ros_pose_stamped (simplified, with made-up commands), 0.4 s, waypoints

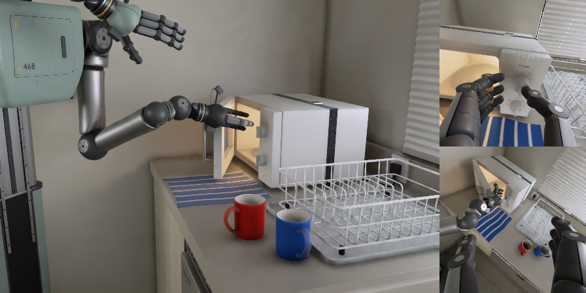R 469 51 463, 31 76 -57, 93 -11 35, 126, tips 0 -75 145, 23 74 147, 0 74 147, -23 74 147. L 539 435 226, 64 72 -25, 75 -66 3, 29, tips 0 24 145, 23 -23 147, 0 -23 147, -23 -23 147. Camera 1093 -802 466, -45 86 -23, 88 47 1
right_pose: {position: {x: 0.4687, y: 0.0508, z: 0.4630}, orientation: {x: -0.609, y: -0.644, z: -0.431, w: 0.168}}
right_gripper: {position: 0.1261}
right_thumb: {thumb_x: 0.0000, thumb_y: -0.0753, thumb_z: 0.1451}
right_index: {index_x: 0.0230, index_y: 0.0736, index_z: 0.1467}
right_middle: {middle_x: 0.0000, middle_y: 0.0736, middle_z: 0.1467}
right_ring: {ring_x: -0.0230, ring_y: 0.0736, ring_z: 0.1467}
left_pose: {position: {x: 0.5393, y: 0.4350, z: 0.2258}, orientation: {x: -0.716, y: -0.334, z: -0.563, w: 0.243}}
left_gripper: {position: 0.0292}
left_thumb: {thumb_x: 0.0000, thumb_y: 0.0240, thumb_z: 0.1449}
left_index: {index_x: 0.0230, index_y: -0.0230, index_z: 0.1466}
left_middle: {middle_x: 0.0000, middle_y: -0.0229, middle_z: 0.1468}
left_ring: {ring_x: -0.0230, ring_y: -0.0227, ring_z: 0.1467}

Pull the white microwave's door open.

right_pose: {position: {x: 0.4681, y: 0.0514, z: 0.4632}, orientation: {x: -0.609, y: -0.644, z: -0.431, w: 0.168}}
left_pose: {position: {x: 0.5303, y: 0.4757, z: 0.2470}, orientation: {x: -0.665, y: -0.354, z: -0.559, w: 0.346}}
left_gripper: {position: 0.0294}
left_thumb: {thumb_x: 0.0000, thumb_y: 0.0241, thumb_z: 0.1450}
left_index: {index_x: 0.0230, index_y: -0.0235, index_z: 0.1465}
left_middle: {middle_x: 0.0000, middle_y: -0.0235, middle_z: 0.1467}
left_ring: {ring_x: -0.0230, ring_y: -0.0231, ring_z: 0.1466}
